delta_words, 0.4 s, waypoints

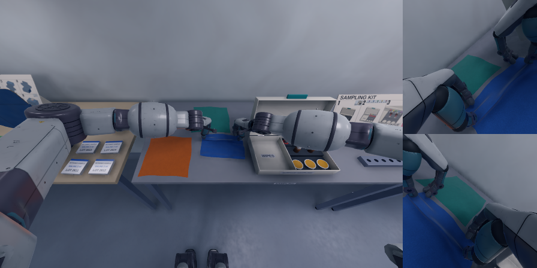R 223 640 522, 0 100 1, -22 -1 98, 18, tips 21 39 153, 30 77 155, 6 77 154. L 23 640 534, 0 100 0, -30 1 -95, 18, tips 22 -39 153, 30 -77 155, 6 -77 154. Base. Head 0 50. Camera 671, 0 77 64, 100 0 0

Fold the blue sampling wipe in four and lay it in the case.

R down 7 away 1 tipaway 0 open 1t500500499i500500500m500500500 L down 8 away 1 tipaway 0t500501500i500500499m500500500 B500500500 E500500
